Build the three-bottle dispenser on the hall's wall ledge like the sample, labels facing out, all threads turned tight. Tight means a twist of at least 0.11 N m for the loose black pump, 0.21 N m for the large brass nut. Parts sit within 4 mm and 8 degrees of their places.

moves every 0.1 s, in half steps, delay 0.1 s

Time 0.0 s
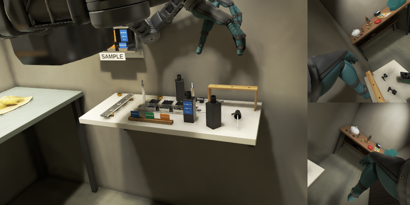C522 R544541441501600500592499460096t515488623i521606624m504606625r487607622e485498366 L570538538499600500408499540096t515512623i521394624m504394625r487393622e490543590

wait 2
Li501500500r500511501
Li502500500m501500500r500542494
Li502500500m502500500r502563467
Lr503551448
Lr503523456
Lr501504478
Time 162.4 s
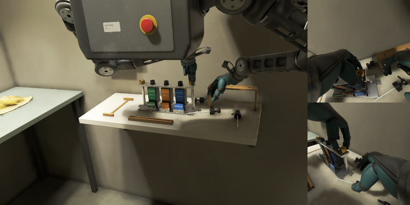C522 R556611531445584501501500600052t515513624i524580625m507580626r490540566e619546427 L536599544501600499492499400021t515473625i524437625m506436625r490456556e443563532

L500506500t501484496m499507498
L500508500t502482495i499508498m499508497
L500500500t502480494i499509497
Lt503479494i498510497m500508497
L498500501
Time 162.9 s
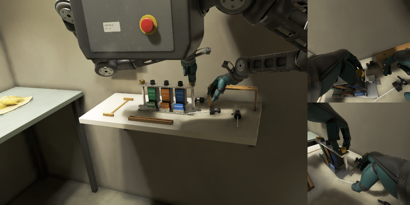C522 R556611531445583501501500600052t515513624i524580625m507580626r490540566e619546427 L537599544501600499492499400021t515473625i524438625m506436625r490456556e444563532

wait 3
Lt501484496i499508498m500507498
Lt500495499i500503499m500502499
Lt500501500i500499500m500499500
Lt500503500i500497500m500497500
Lt500504500i499495500m500495500
Lt500506500i500490500m500492500r500502504
Lt500503500i500493500m500495500r500503506
Lr500503507
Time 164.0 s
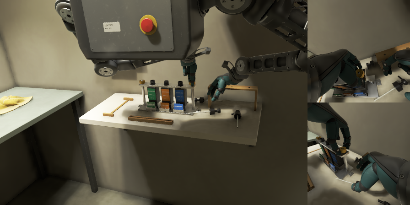C522 R556611531445584501501500600052t515513624i524580625m507580626r490540566e619546427 L536599544501600499492499400035t514479625i524430625m506429625r490458558e443563532

L500500500t501503500i500495500m500496501r500501505
L501502506501500502500t501504500i500495500m500495501r500500504
L496502517502500504500m500495500
L479500536r500500502
L464500553
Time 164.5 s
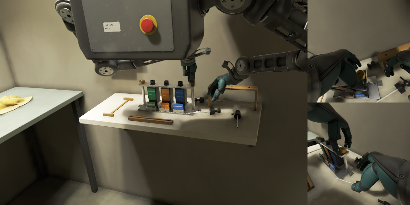C522 R556611531445584501501500600052t515513624i524580625m507580626r490540566e619546427 L536599547500600499492499400046t515484625i524423625m506423625r490460565e443563532

L492500562502500499500
L537500554t500494499
L560498507t501495499e555492502
L552498460t504497500
L509502437t505502500
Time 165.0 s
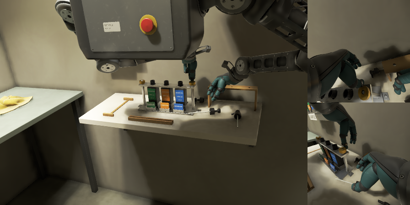C522 R556611531445584501501500600052t515513624i524580625m507580626r490540566e619546427 L540599556500600500492500400040t513478623i524423625m506422625r490460566e445560535

L464506444t503506501
L439506490t499508501
L444504536t493507501
L485502561t492500500e485484520
L534498557t494492500
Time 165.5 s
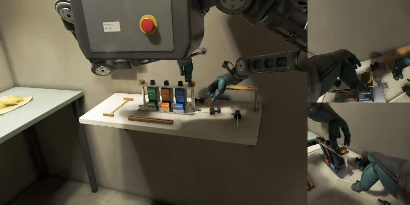C522 R556611531445583501501500600052t515513624i524580625m507580626r490540566e619546427 L533600550500600500492500400055t519493625i524423625m506422625r490460566e439562533

L559496511t499490500
L555498461t505492500
L511502436t506499500
L463506442t505506501
L438506488t500510501e445502504
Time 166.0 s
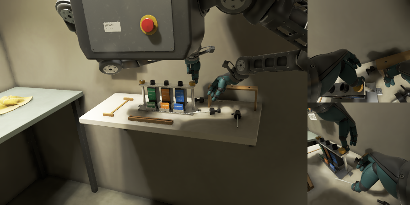C522 R556611531445584501501500600052t515513624i524580625m507580626r490540566e619546427 L540599549501600500492500400036t519474623i524423625m506422625r490460566e447562533

L443506534t492511501
L483502562t491502500
L530500559t492492500
L559498511t499490500
L555498461t505492500
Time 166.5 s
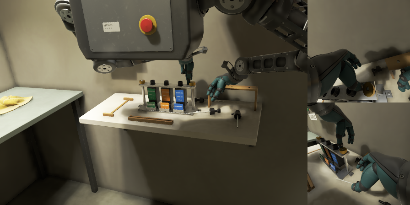C522 R555611531445583501501500600052t515513624i524580625m507580626r490540566e619546427 L536600558499600500492500400049t508487624i524423625m506422625r490460566e442560535

L510502434t507498501e514510487
L463506442t506506501
L438506488t500511501
L443506534t492511501
L483504562t491503500
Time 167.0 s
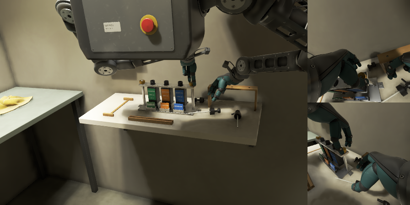C522 R556611531445584501502500600052t515513624i524580625m507580626r490540566e619546427 L535600549501600500492500400052t524490624i524423625m506422625r490460566e442562533

L530500559t491492500
L559498511t499490500
L555498461t505491500e552502490
L510502434t507498501e514508487
L463504442t505507501e472512491
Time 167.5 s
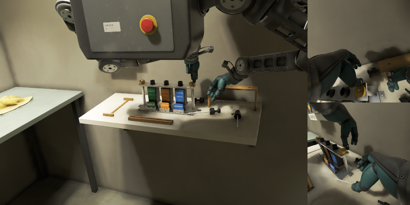C522 R556611531445584501501500600052t515513624i524580625m507580626r490540566e619546427 L542599553500600500492500400037t513474623i524423625m506422625r490460566e447561534

L440506487t499511502
L443508534t492512501
L482504563t491503500
L530500559t492492499
L559498509t499489500
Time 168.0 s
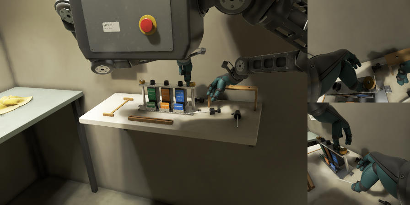C522 R555611531445583501501500600052t515513624i524580625m507580626r490540566e619546427 L532600554500600500492500400057t513494624i524423625m506422625r490460566e439561534

L556496464t507487501e552502490
L517498438t512492502e517508488
L474504437t513504502
L452508475t512516504
L454506516t510529506
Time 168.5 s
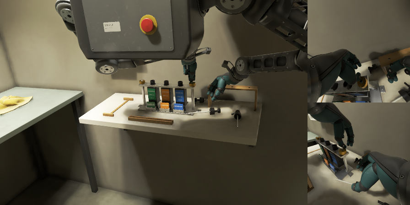C522 R556611532445584501501500600052t515513624i524580625m507580626r490540566e619546427 L536600550500600501492501400019t514456618i524423625m506422625r490460566e444562534

L491506539t507535506
L533508540t504531503
L560502502t504520500e555494502
L558500457
L514504428t512512500
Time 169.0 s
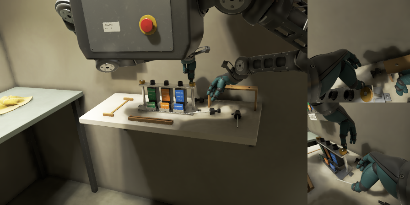C522 R555611532445583501501499600052t515513624i524580625m507580626r490540566e619546427 L539600557499600501492501400046t509484624i524423625m506422625r490460566e444560535

L471508430t511517500
L442504488t500505499
L452498541t494491500
L496498556t493487500e490484517
L537500549t494486500e535484515
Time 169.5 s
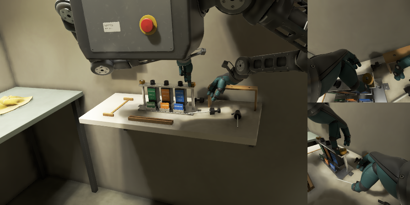C522 R555611531445583501501500600052t515513624i524580625m507580626r490540566e619546427 L532601552500600500492500400059t518497624i524423625m506422625r490460566e439562534

L559498511t500485500e555494502
L556496469t510481501
L519500439t514489501
L473506438t513502502
L442508482t509513503
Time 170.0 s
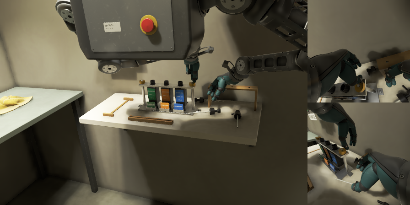C522 R556611531445584501501500600052t515513624i524580625m507580626r490540566e619546427 L539599551500600501492501400024t516462620i524423625m506422625r490460566e446561534

L442508523t501526506
L482508549t495532506e486484517
L531510550t490532504
L569502503t491523500
L563500450t491513499
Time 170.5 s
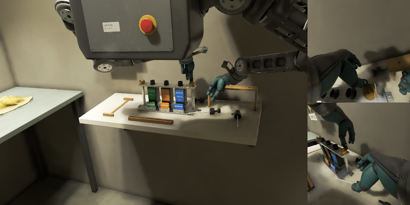C522 R555611531445583501501500600052t515513624i524580625m507580626r490540566e619546427 L537600559500600500493500400051t521489625i524423625m506422625r490460566e442560536

L508502424t490507499
L456502430t496494500e467516488
L455500458t501488500
Lt503489500
Lt502493500
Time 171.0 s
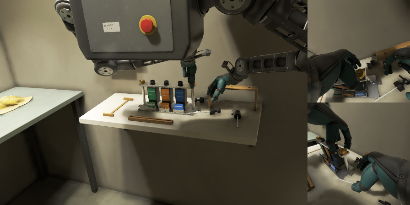C522 R555611531445583501501500600052t515513624i524580625m507580626r490540566e619546427 L536600544500600501492501400051t514488624i524423625m506422625r490460566e444563532

Lt501495500i500505500m500505500
Lt500496500
L500500500t500496500
Lt500496500
Lt500496500i500503500m500502500
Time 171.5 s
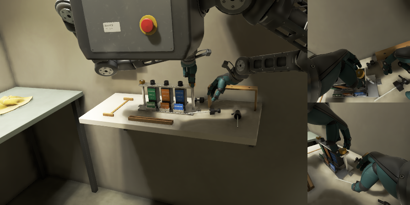C522 R556611531445584501501500600052t515513624i524580625m507580626r490540566e619546427 L536600544500600500492500400039t515481624i524428625m506427625r490460566e444563532

Lt500498500i499500500m500501500
Lt500495499i499504499m500503499r500500499
Lt500497500i500505500m500504500r500501500
Lt500497500m500504500r500501500
Lt500498501i500503501m500504501r500500501
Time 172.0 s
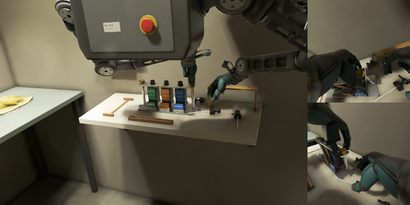C522 R556611531445583501501500600052t515513624i524580625m507580626r490540566e619546427 L536600544500600500492500400029t515476624i523433625m506431625r490460566e444563532

Lt500497500i500505500m500504500
Lt500497500i500506500m500505500
Lt500501500i500502500m500505500
Lt500495499i499504499m500502499r500500499
Lt501481495i498510497m500507497r500500497
Lt503470489i498515494m500512494
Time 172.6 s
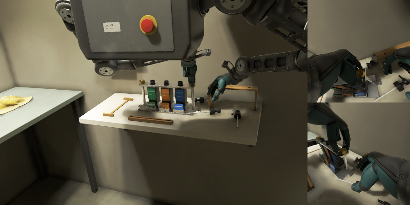C522 R556611531445584501501500600052t515513624i524580625m507580626r490540566e619546427 L536600544500600500492500400024t515475624i524436626m506436626r490460566e444563532

Lr500500497
Lt502472490i498516494m499513494r500500497
Lt502471489i497517494m499514494r500500497
Lr500500497
Lr500500497
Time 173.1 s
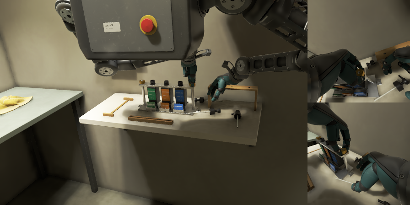C522 R556611531445584501501500600052t515513624i524580625m507580626r490540566e619546427 L536600544500600500492500400020t516472624i524437625m506436625r490460561e444563532

L500500500500502500500
L499500498500510500500r500499497
L499500498500518500500
L500500500500522500500t502470488m499515494
L500500500500522500500t501468487i497519493m499515493r500499499
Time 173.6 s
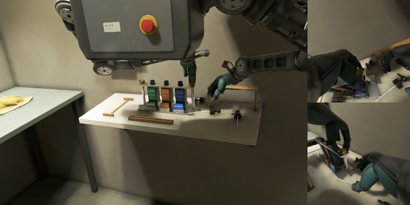C522 R556611531445583501501500600052t515513624i524580625m507580626r490540566e619546427 L536600544500600500484500401020t517472624i523437626m506437625r490459557e442562533

L500500500500524500500
L500500500500522500500t499468487i498519493r500498499
L499500498500516500500
L502500499500512500500t496468487m501513494
L502500499498510501500
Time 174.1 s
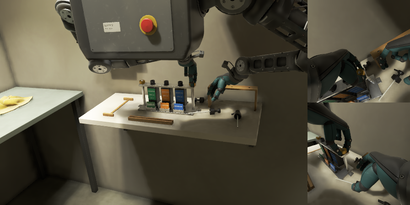C522 R556611531445583501501500600052t515513624i524580625m507580626r490540566e619546427 L536600544500600501467501406019t521472624i524437626m505438624r490457556e437561535

L502500499498510501500
L500500500500500500500t493468487m500512494
hold
L502500499
hold
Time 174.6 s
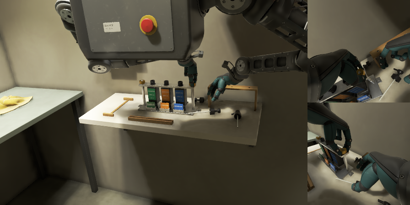C522 R556611531445584501501500600052t515513624i524580625m507580626r490540566e619546427 L536600544500600500465500406019t521472624i524437626m506438624r490457556e436560536

Lt491468486i497518493
Lt496474491i497515495m500510496
Lt497490498i499506499m500504499
Lt500501500i500499500m500499500
Lt500503500i501497500m500497500
Lt500504500i500495500m500495500
L500500500500500500500t497507500i500491500m500491500r500502504
Lt495505500i499493500m500491500r500501505
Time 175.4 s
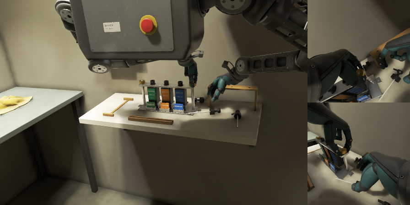C522 R556611531445583501501500600052t515513624i524580625m507580626r490540566e619546427 L536600544500600500465500406025t521475624i524434626m506436625r490457556e437560536

Lt495502500i500497499m500495500r500501505
Lr500501506
hold
Lt499499500r500501504
hold
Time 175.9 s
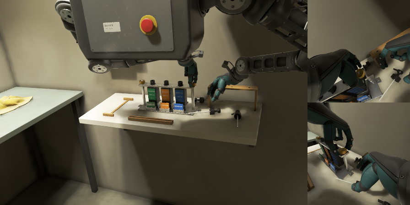C522 R556611531445584501501500600052t515513624i524580625m507580626r490540566e619546427 L536600544500600500465500406037t516480624i524428625m506427625r490459564e437560536

hold
R494500485 L500486500
R488500473 L500470500
R486500467 L499450498
R488500473 L499438498
